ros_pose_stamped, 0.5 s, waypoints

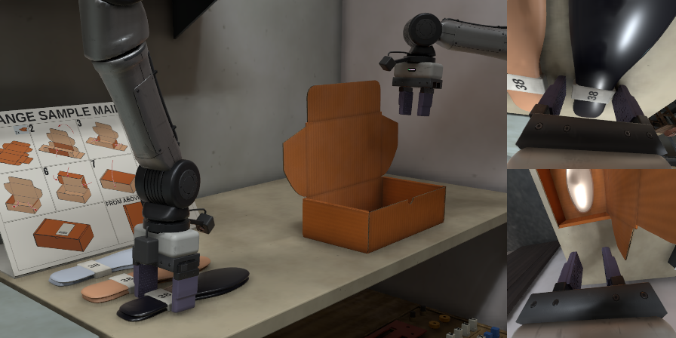R 295 -204 1034, -4 12 -99, 97 25 -1, 35. L 110 488 814, -2 8 -100, -96 -28 0, 76. Base. Camera -760 857 1193, 84 -51 -20, -52 -85 -1
right_pose: {position: {x: 0.2951, y: -0.2037, z: 1.0340}, orientation: {x: -0.611, y: -0.790, z: -0.033, w: 0.051}}
right_gripper: {position: 0.0347}
left_pose: {position: {x: 0.1101, y: 0.4877, z: 0.8136}, orientation: {x: -0.800, y: 0.598, z: 0.034, w: 0.025}}
left_gripper: {position: 0.0763}
base: {forward: 0.0000, left: 0.0000, turn_left: 0.000}

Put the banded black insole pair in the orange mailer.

right_pose: {position: {x: 0.2949, y: -0.2038, z: 1.0340}, orientation: {x: -0.611, y: -0.790, z: -0.033, w: 0.051}}
left_pose: {position: {x: 0.1102, y: 0.4876, z: 0.8126}, orientation: {x: -0.800, y: 0.598, z: 0.035, w: 0.024}}
left_gripper: {position: 0.0409}
base: {forward: 0.0000, left: 0.0001, turn_left: 0.000}
